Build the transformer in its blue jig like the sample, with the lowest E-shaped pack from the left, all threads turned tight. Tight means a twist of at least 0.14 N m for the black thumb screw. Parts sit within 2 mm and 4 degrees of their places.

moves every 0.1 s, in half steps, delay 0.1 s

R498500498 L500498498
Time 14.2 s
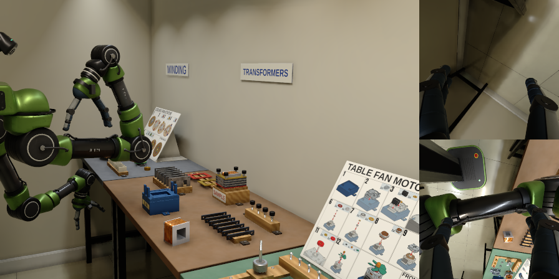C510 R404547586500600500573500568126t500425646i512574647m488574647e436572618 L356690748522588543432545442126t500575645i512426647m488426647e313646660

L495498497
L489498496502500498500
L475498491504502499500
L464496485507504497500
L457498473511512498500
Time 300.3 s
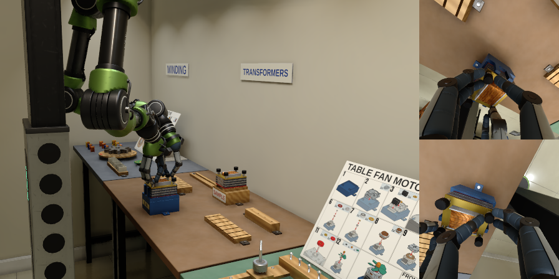C510 R455597602495600501444498417012t500483645i512513646m488512647e439526503 L467597625495600496585502448013t500516645i512486646m488486647e370531646

R501498503503482499500i500495500m500499499 L501498498499482497500t500501500i500504500m500499500
R502498501500522500500t500503499i500497499m500496498 L500500500500522500500i500504500
R502500501500560500500t500508497i500494497m500493497 L500500500502560501500t500498500i500501500m500503499
R503500499500588500500t500511496i500492496m500490496 L501500498500588500500t500494498i500503498m500506498
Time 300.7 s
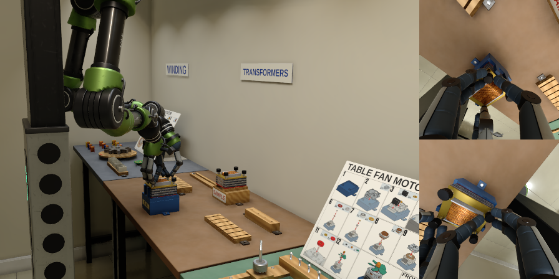C510 R455597602495600501451498413010t500484645i512511647m488511647e436525502 L467597625497600496590501456012t500516645i512489647m488486647e368531647

R503500499501612498500t500508497i500494497m500492497 L502500496500612500500
R503498499501628498500t500506498i500496498m500494498 L498500495498628499500t500493498m500505499
R503498499499638497500t500506498m500493497 L497500496498638499500t500493497i500502499m500506498
R501498498499640497500t500507498i500494498m500492497 L496500498497640501500t500493497i500503499
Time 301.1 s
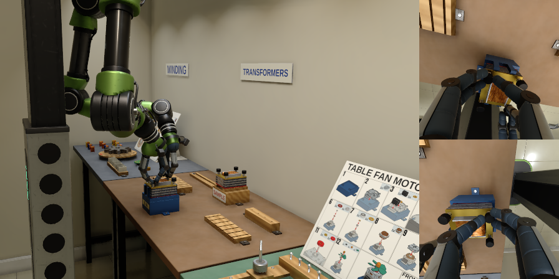C510 R455597602496600504409498458008t500485645i512511646m488510647e443527506 L467597625495600499546502411009t500514645i512490646m488488647e374533644

R501498498499634497500t500508497i500493497m500491496 L496498498499634502500m500507498
R499498497499624497500m500490496 L496498498499624502500t500492497i500504499
R499498497498600499500 L496498500499600502500t500491497
R499498497498574499500 L496498500499574502500m500508497
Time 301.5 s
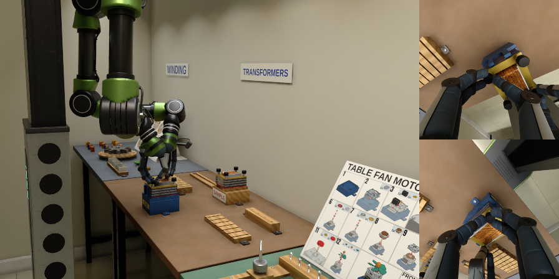C510 R455597602500600506405498532007t500486644i512511646m488511647e445531517 L466597625496600503472502404008t500514645i512490646m488488647e386534644

R501498498498544499500 L496498500499544502500t500490496i500505498
R501498498498522499500
hold
R498498499 Lt500490496m500509496
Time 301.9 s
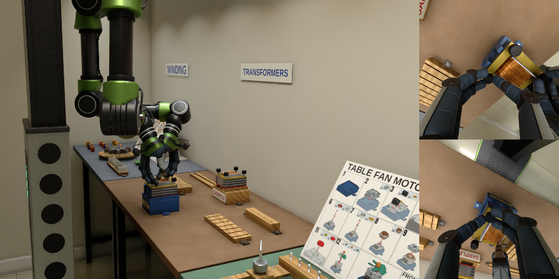C510 R456597602503600505417499555007t500487644i512512647m488511647e444533523 L466597624496600503448501414008t500514645i512490646m488488647e392535643

hold
hold
R500498500499484502500t500503499i500496499m500495498 L497500501500482500500t500495498i500503499m500504498
R500498500499464502500t500501500i500500501m500499500 L497500501500462500500t500499500i500500501m500500501
R500498500499432502500t500498500i500501500m500502500 L500500500500432500500t500502500i500498500m500499500
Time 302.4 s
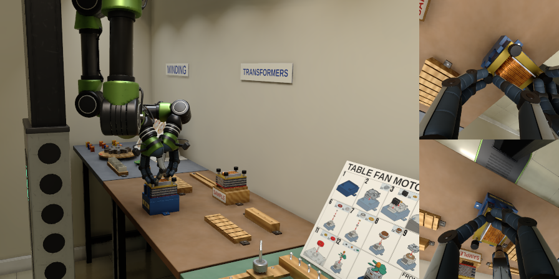C510 R456597602502600505416499554007t500486644i512512647m488511647e444533523 L466597624496600503450500414008t500514645i512490646m488488646e391535643

R500500500500406500500t500497500i500502499m500503500 L500500500502406501500t500503500i500497500m500498500
R499500502502384501500 L502500501501382498500
R499500502502370501500t500499500 L502498501501366498500i500498500
R499500502502362501500t500501500 L501498503501360498500i500498500m500498500
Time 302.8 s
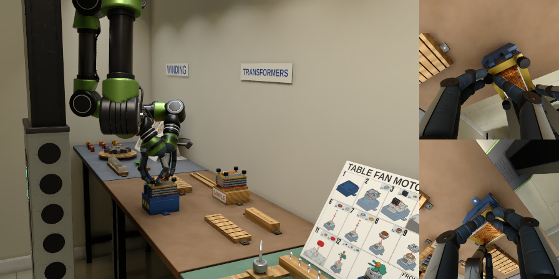C510 R456597602499600505401499511013t500484645i512515647m488514647e445531516 L466597625494600502493501400013t500517645i512488646m488486647e385534644

R497498501503360499500 L499498502499360497500t500499500i500498500
R497498501503368499500 L500496500499368497500i500498500
R498498504503380499500t500498501i500498500m500496499 L502496501499380497500i500501501m500503500
R499498506504402500500i500495500m500494499 L502496501500402496500t500501501i500504501m500506500
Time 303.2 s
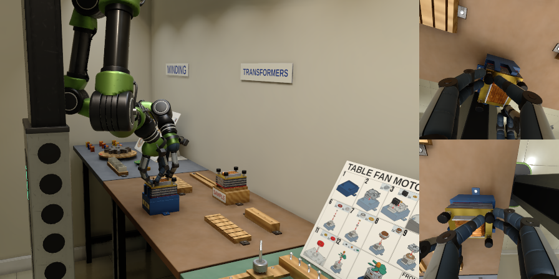C510 R455597602495600501427497431013t500484645i512515646m488514647e440526504 L466597625494600497572503431015t500517645i512485646m488484647e371532645

R501498507504426500500 L502498501500426496500t500501500
R502498505504466500500i500495500m500499500 L501498498500466496500t500501500i500506499m500501499
R501498503503504499500t500502499i500499499m500498499 L501498498499506497500i500506500m500500499
R501500498500546500500t500506498i500495498m500495498 L501500498500546500500t500499500i500502499m500504499
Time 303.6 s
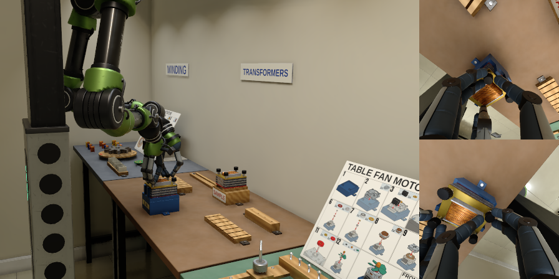C510 R455597602495600501458498409012t500482645i512513647m488511647e435525503 L467597625497600496593501463013t500518645i512489647m488487648e368531648

R501500498500578500500t500509497i500492497m500492497 L501500498500578500500t500495498i500504498m500506498
R503500499500604500500t500509497i500492497m500492497 L502500496500604500500t500492497i500506496m500509497
R503498499501622498500t500506498i500496498m500495498 L502498496498622499500t500490496i500508496m500509497
R503498499502634496500i500496498 L500498496497634501500
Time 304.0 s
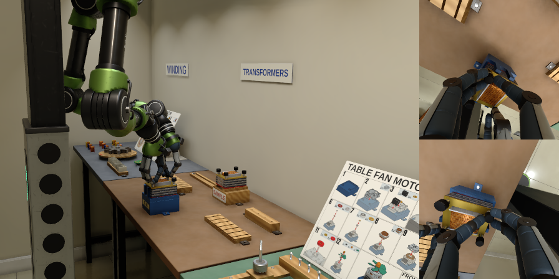C510 R455597602494600502429497430008t500485645i512510646m488509646e441526504 L466597625495600498574502433009t500516645i512490646m488489646e371532645

R503498499500640496500t500507497i500495498m500495498 L500498496497640501500
R501498498499638497500t500508497i500494497m500493497 L497498496497638501500
R501498498499630497500t500508497i500493497 L497498496497630501500
R499498497498610499500m500492497 L496498498499610502500
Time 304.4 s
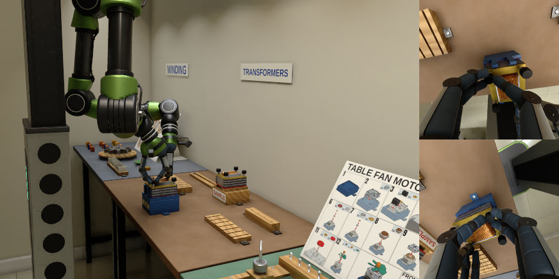C510 R455597602499600506400498509007t500486644i512511646m488510646e445531516 L466597625495600502497502400007t500515644i512491646m488490646e385534644

R499498497498586499500 L496498498499586502500t500494498i500506498m500506498
R499498497498546499500t500503499i500496499m500496499 L496498498499546502500t500497499i500503499m500503499
R499498497498504499500t500499500i500499500m500501500 L498498499499504502500t500501500i500499500m500499500
R500498500499458502500t500498500i500501500m500501500 L498498499500458500500t500501500i500498500m500498500
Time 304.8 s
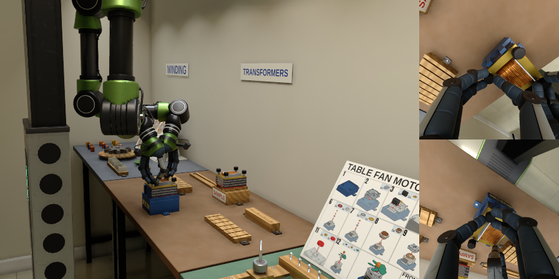C510 R456597602502600505413499550008t500486644i512512647m488510647e444532522 L466597625496600503454501411008t500515644i512491646m488490646e390535644

R500500500499422502500t500497500i500502499m500502499 L499498497500422500500t500502500i500498500m500498500
R500500500499392502500t500498500i500501499 L501500498500394500500
R500500500500374500500t500499500m500501500 L501500498500374500500
R499498502502364501500t500502500 L502498501500364500500t500499500
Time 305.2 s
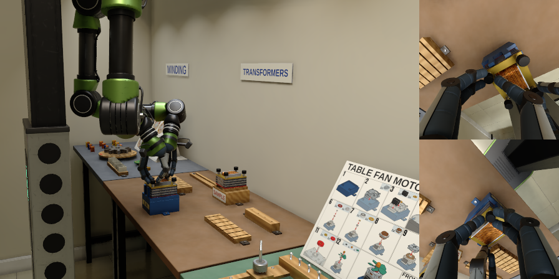C510 R456597602499600505402499518013t500483644i512515647m488512646e445531517 L466597625495600502487501401013t500518645i512489646m488487647e386534644

R497498501502360501500i500499500 L499498502499360497500t500497499m500501499
R497498501503364499500 L499498502499366497500t500497500
R497498501504374500500 L499498502499376497500t500498500
R498498504504394500500t500497501i500496500 L502498501500394496500t500503501i500504500
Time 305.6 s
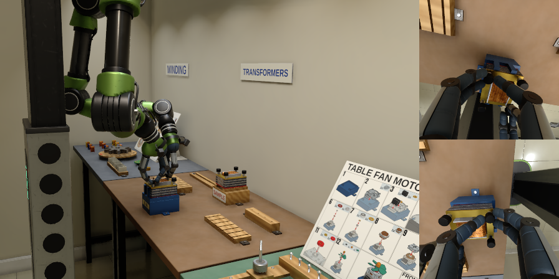C510 R455597602495600502417497444012t500484644i512514646m488513647e443527506 L466597625494600498561502421011t500516644i512488646m488487646e373532644

R499498506504416500500 L502498501500416496500m500499500
R501498507505448498500i500496500 L503498499499450497500t500501500i500499500
R500498504504490500500i500495500 L501498498499490497500t500496499i500501499m500503499
R500498500502530501500t500503499i500497499m500497499 L501498498500530500500t500491498i500505498m500507498
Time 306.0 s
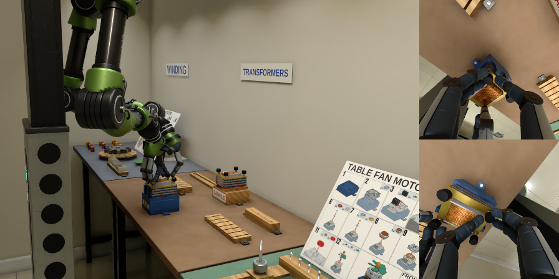C510 R455597603495600500458498409014t500482645i512513647m488513647e436525503 L467597625497600495593501462014t500518645i512489647m488485647e368531648

R501500498500566500500t500507498i500494497m500494498 L499500497500566500500t500490497i500508497m500509497
R503500499500594500500t500510496i500492496m500492497 L499500497500594500500t500493497
R502500501501616498500t500508497 L499500497500616500500
R502498501501632498500t500506498i500496498m500496498 L497498496500630500500
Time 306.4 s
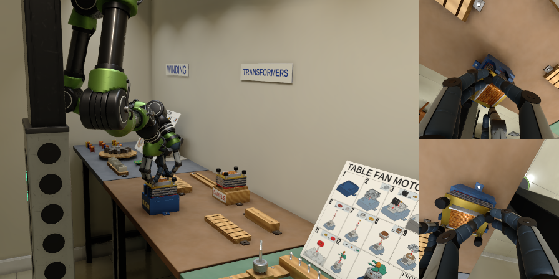C510 R455597602495600502434498425008t500485644i512510646m488510646e440526503 L467597625496600497578502437007t500514644i512491646m488488646e370531646

R501498498502638496500t500506498i500495498m500495498 L497498496498638499500t500493498i500505498m500506498
R501498498502640496500t500507498i500494498m500493498 L497498496497638501500
R501498498499634497500t500508497i500492497m500492497 L496498498497632501500
R499498497498620499500 L496498498499620502500
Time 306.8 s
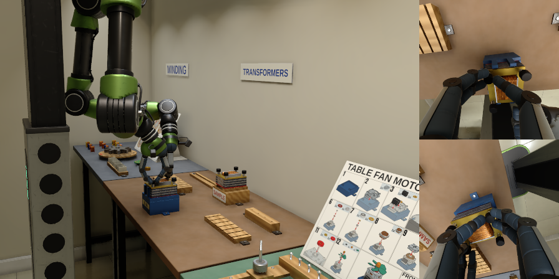C510 R455597602498600506400498491008t500486644i512511646m488511646e445529512 L466597625495600501513502401007t500514644i512491646m488488646e381534644

R498498499498596499500t500507498 L496498500499596502500t500492497i500506498
R498498499498564499500t500504498i500495498m500494498 L496498500499562502500t500495498i500504499m500504499
R500498500498520499500t500501500i500499500m500499500 L496498500499518502500t500499500i500501500m500501500
R500498500500476500500t500499500i500501500m500501500 L497500501502476501500t500501500i500499500m500499500
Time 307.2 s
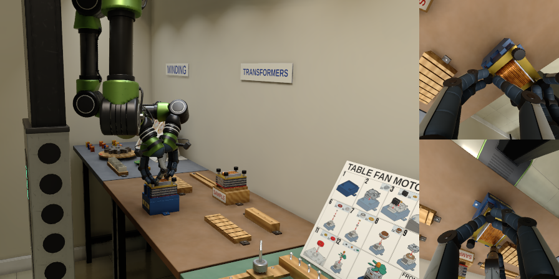C510 R455597602502600506412499548008t500486644i512511646m488511646e444532522 L466597625496600503456501410008t500514644i512491646m488488646e390535644

R500498500499434502500t500498500i500502500m500502500 L498500499502434501500t500502500i500498500m500498500
R499500502499404502500 L500500500500404500500
R499500502500380500500 L500500500500380500500
R499500502500368500500t500501500i500499499 L499500502500366500500
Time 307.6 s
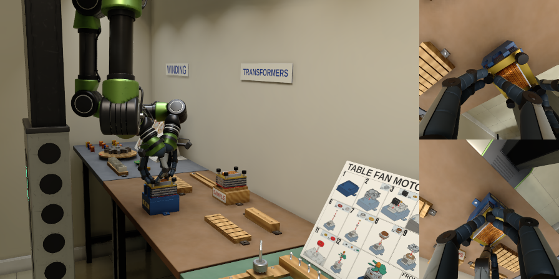C510 R456597602500600505403499524012t500484644i512515647m488513647e445531518 L466597625495600502480501402012t500517645i512489646m488486646e387535644

R499498502502360501500i500498499 L499498502500358500500t500499500
R499498502502362501500 L502496501499358497500i500500499
R497498501503370499500 L502496501500368496500
R498498504504384500500t500497501i500497500 L502496501498382495500t500502501i500499500m500504500
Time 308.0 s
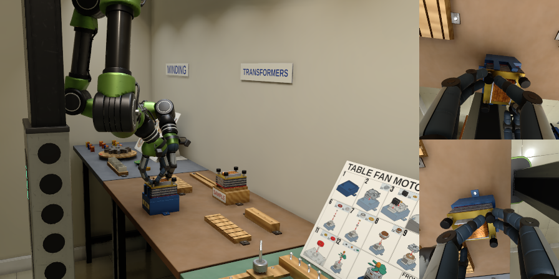C510 R455597602495600502413497450012t500485644i512514646m488514647e443527507 L466598625493600499553503415012t500517645i512489646m488486646e375533644

R497498505505406498500i500496501 L502496501498406495500
R499498506506434501500 L502496501498432495500i500498501m500505500
R500498504504474500500i500498500 L503498499499474497500t500496499i500501500m500502499
R501498503502514501500t500503499i500497498m500497499 L501498498501512498500t500492497i500505498m500505497
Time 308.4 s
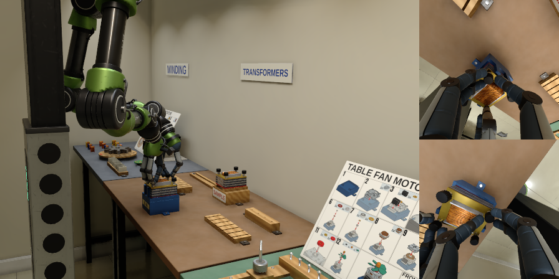C510 R455597602495600501457498410013t500482645i512512648m488514647e435525503 L467597625497600495592501461014t500518646i512488646m488487647e368531648

R500500500500554500500t500507498i500494497m500494498 L501500498500554500500t500489496i500508497m500508496
R503500499500582500500t500510496i500491496m500492497 L501500498500582500500t500494498i500505498m500505498
R503500499501608498500 L501500498500608500500
R503498499501626498500t500507497 L499498497498624499500m500505498
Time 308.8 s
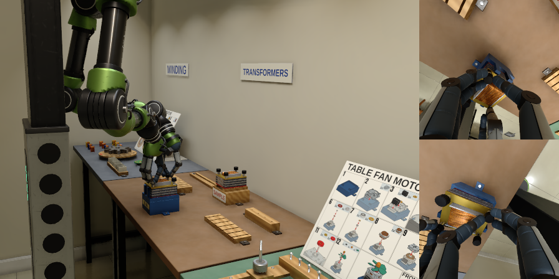C510 R455597602494600502438498421008t500485644i512510646m488511645e439526503 L467597625495600497581502442008t500514644i512490646m488488646e369531646

R501498498501636498500t500508497 L497498496498636499500t500494498i500505499m500506498
R501498498499640497500 L497498496497640501500t500492497i500506498m500507497
R501498498499636497500 L496498498497636501500
R501498498499628497500i500492497m500494498 L496498498499628502500t500495498i500504498m500504498
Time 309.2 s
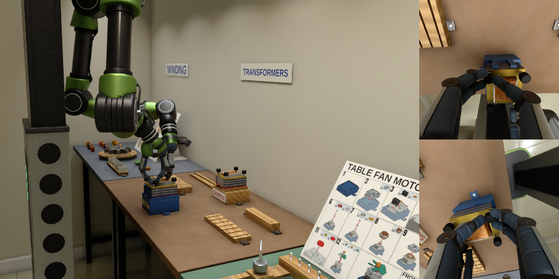C510 R455597602497600505401498483008t500486644i512510646m488511645e445529511 L466597625495600501521502402008t500514644i512490646m488489646e380534644

R499498497499606497500 L496498498499604502500t500494498
R499498497498580499500 L496498498499580502500t500495498i500503499m500504499
R498498499498550499500 L496498498499548502500
L497498501
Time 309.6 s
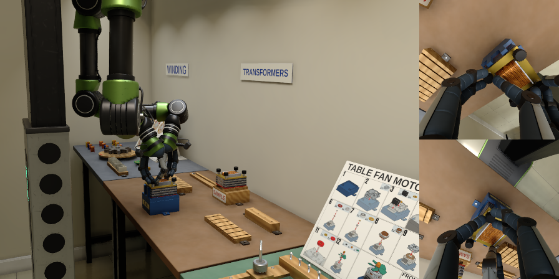C510 R455597602502600506411499546007t500486644i512511647m488511646e445532521 L466597624496600503458501409008t500514644i512490646m488488646e390535644

L497498501500508500500
Lt500494498i500505498m500505498
Lt500493498i500506498m500506498
Lt500492497i500507497m500507497
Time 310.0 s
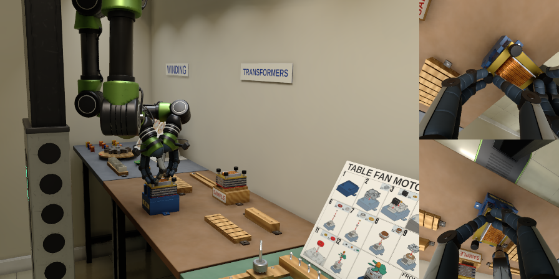C510 R455597602503600505417499556007t500486644i512511647m488511646e444533523 L466597625496600503449501414008t500514644i512490646m488488646e391535644

R500498500499494502500t500504499i500494498m500496499 L498500499500494500500t500495498i500504498m500504498
R500498500499478502500t500501500i500499500m500499500 L498500499500478500500t500499500i500501500m500501500
R500498500500456500500t500499500i500501500m500501500 L500500500500456500500t500501500i500498500m500498500
R500500500502426501500t500498500i500502500m500502500 L500500500500426500500t500502500i500497500m500498500
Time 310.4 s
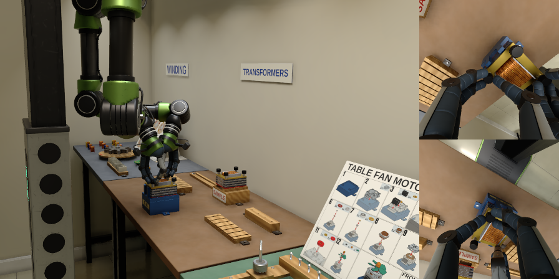C510 R456597602502600505414499550009t500486644i512512647m488512646e444533523 L466597624496600503454501411009t500515645i512489646m488488647e391535644

R499500502502398501500 L500500500500400500500
R499500502500378500500 L502498501500380500500
R499500502500366500500t500501500i500499499 L502498501500368500500
R499498502500362500500t500502499 L502498501500362500500
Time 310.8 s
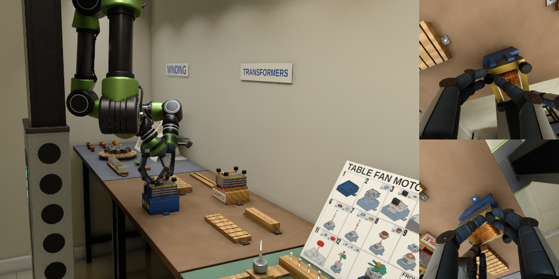C510 R456597602498600505400498495013t500484644i512514647m488514646e445530515 L466597625494600501510501400013t500517645i512487646m488486646e384534644

R499498502502364501500 L499498502499364497500
R499498502504372500500 L499498502499374497500
R498498504504386500500t500497501i500495500m500496500 L500498500500388496500t500497501i500503501m500505500
R500498504505410498500 L500498500500410496500
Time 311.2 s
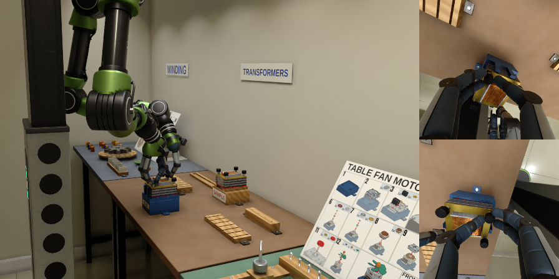C510 R455597602495600501431497427012t500484644i512513646m488514646e441527505 L467597625494600497576502435013t500517645i512487646m488486647e372532645

R500498504504438500500t500497501i500495500m500496500 L501498498499436497500t500496501i500504501m500501500
R500498504504478500500t500499501i500499500m500500499 L501498498499478497500t500501500i500506500m500500499
R501498503502518501500t500504499i500496498m500497499 L501500498500518500500t500497498i500503498m500505498
R502500501500556500500t500508497i500492496m500494497 L500500500500558500500t500493497i500505497m500508497
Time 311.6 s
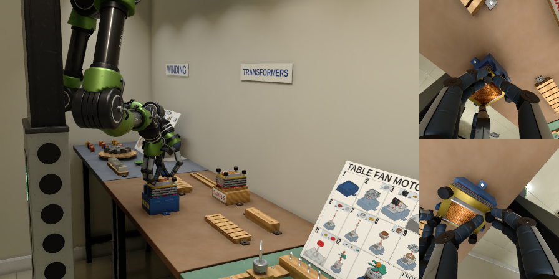C510 R455597602495600501457499410013t500482645i512512648m488512646e435525503 L467597625497600495592501462010t500515646i512489648m488486647e368531648

R503500499500586500500t500509496i500490496m500492497 L501500498500586500500t500489496i500507496m500510497
R502498501501610498500 L501500498500610500500t500492497i500506497m500506498
R502498501501628498500t500508498 L499500497500626500500t500492497m500506498
R503498499501638498500 L497498496498636499500t500491497i500506498m500507498
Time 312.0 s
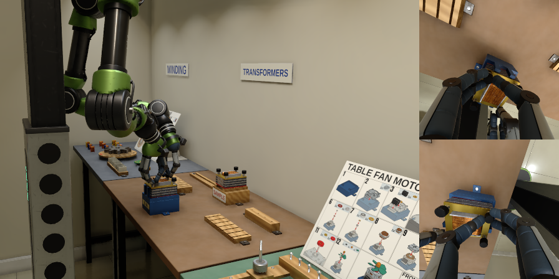C510 R455597602495600503420498440008t500485644i512510646m488510646e441526504 L467597625495600498564502423007t500514645i512490646m488488647e371532645

R503498499501640498500i500493497 L497498496497640501500t500490496m500508497
R501498498499636497500 L496498498497636501500t500489496i500507498
R499498497499626497500 L496498498499626502500t500490496i500506497
R499498497498602499500 L496498500499602502500t500492497i500505498m500506498
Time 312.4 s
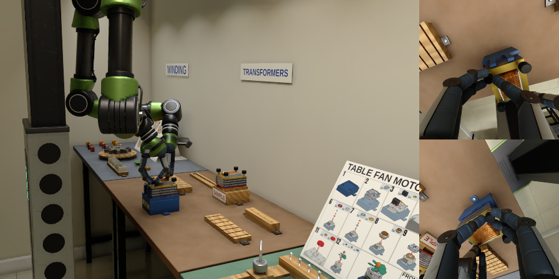C510 R455597602499600506401498514007t500486644i512511647m488511646e445530514 L466597625496600502491502400007t500514645i512491646m488489647e383534644

R499498497498574499500t500505498i500492497 L496498500499576502500t500493497
R500498500498532499500t500502499i500497499m500497499 L497500501499532502500t500497499i500502499m500502499
R500498500498492499500t500499500i500501500m500501500 L498500499499490502500t500501500i500499500m500499500
R500498500499446502500t500498500i500502500m500502500 L500500500499446502500t500502500i500498500m500498500
